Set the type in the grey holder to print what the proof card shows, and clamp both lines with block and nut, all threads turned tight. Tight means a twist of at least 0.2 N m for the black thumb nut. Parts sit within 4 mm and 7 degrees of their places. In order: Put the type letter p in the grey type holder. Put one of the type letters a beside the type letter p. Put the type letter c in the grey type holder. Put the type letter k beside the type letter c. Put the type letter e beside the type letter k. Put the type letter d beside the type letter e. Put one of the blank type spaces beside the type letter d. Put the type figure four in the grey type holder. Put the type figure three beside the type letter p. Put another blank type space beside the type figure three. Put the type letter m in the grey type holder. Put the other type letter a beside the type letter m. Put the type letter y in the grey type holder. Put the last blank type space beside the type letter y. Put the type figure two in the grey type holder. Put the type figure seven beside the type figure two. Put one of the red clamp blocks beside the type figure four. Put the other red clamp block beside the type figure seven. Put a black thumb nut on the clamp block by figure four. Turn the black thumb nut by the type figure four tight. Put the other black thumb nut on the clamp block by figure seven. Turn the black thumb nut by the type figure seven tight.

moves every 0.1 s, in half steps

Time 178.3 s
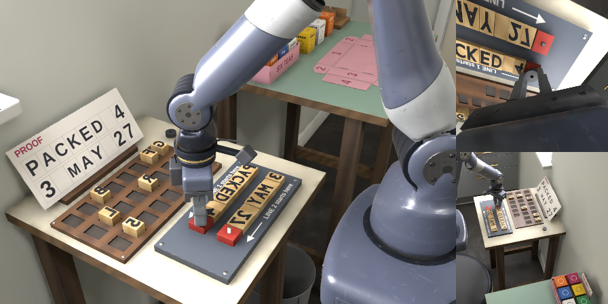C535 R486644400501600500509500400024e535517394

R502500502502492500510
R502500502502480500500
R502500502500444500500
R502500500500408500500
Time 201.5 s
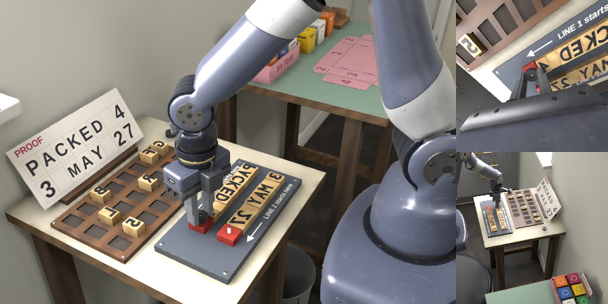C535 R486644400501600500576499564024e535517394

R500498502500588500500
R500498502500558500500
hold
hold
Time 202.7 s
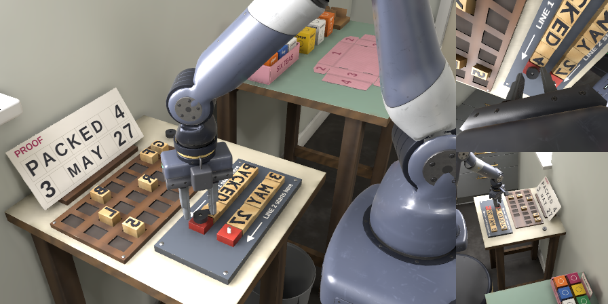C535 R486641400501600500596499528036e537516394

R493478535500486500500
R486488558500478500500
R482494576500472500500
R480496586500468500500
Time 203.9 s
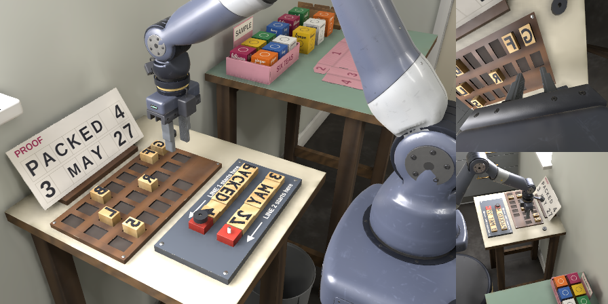C535 R471638452501600499556500583036e528526417

R480498586500466500500
R479500588500466500500
R478502585502468500500
R479508577502470500500
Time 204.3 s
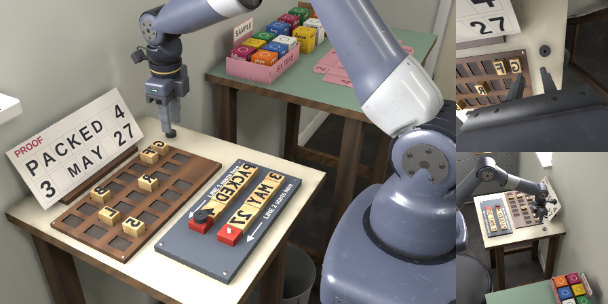C535 R466639471501600499534500594036e524534427

R484516564502474500500
R490520547500480500500
R494520529500486500500
R497514514
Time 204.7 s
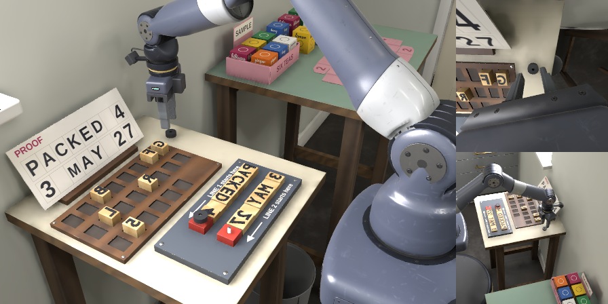C535 R463643480501600499520501598036e520542434

R501504504502498502500
hold
R502498500500500500500
hold
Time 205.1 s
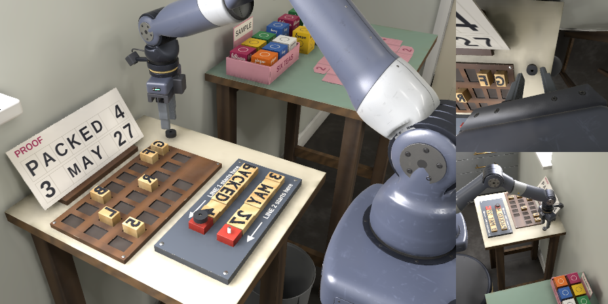C535 R463644481501600499520500598036e520542435

R500498498
hold
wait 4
R504498499
hold
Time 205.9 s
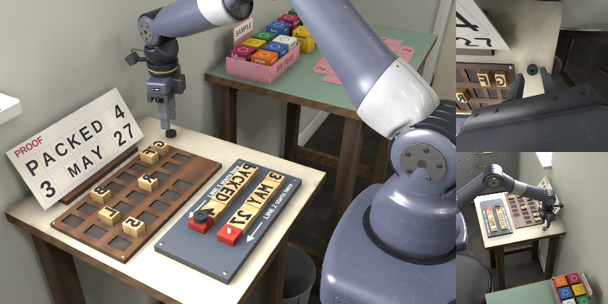C535 R463644480501600499520500598036e520542435

R502498498
hold
hold
R504516499
R506532499
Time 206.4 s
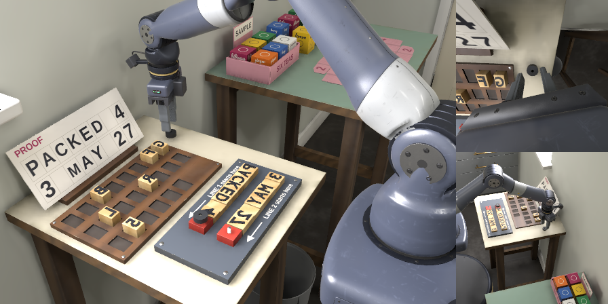C535 R464645480501600499520500598036e520543435

R504534499
R502526498
R502516498
R502508500
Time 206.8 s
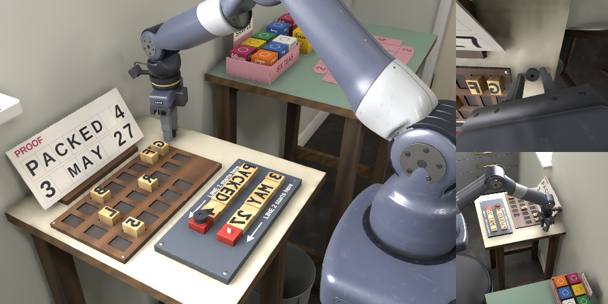C535 R464652480501600499520500598036e519545436

hold
hold
R500498500500500500484
hold
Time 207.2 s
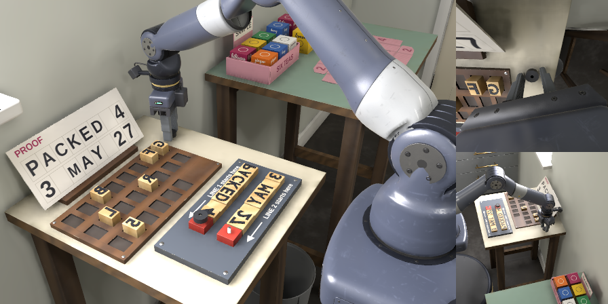C535 R464652480501600499520500598034e518546436

R502498498
hold
hold
R502498500502500500494
hold
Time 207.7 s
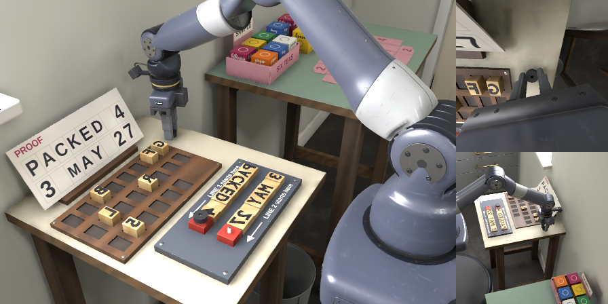C535 R464652480501600500520500598024e518545436

hold
R500468500
R503440497
R510438480500492500500
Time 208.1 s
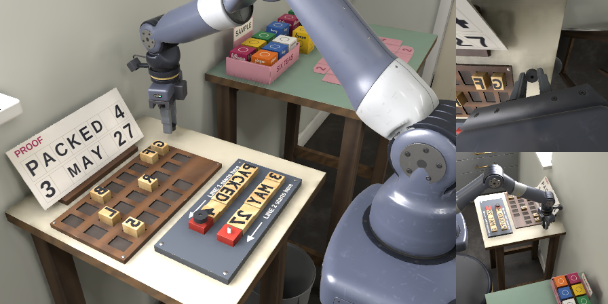C535 R464647480501600500520500598024e520542434

R517454461498484500500
R526466436498476500500
R534480417500470500500
R536490407500468500500
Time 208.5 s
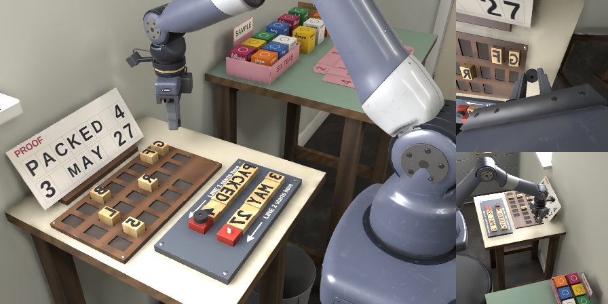C535 R468638470501600500506500600024e526531426

R536496406500468500500
R538498406498468500500
R538498408498468500500
R536498407500466500500
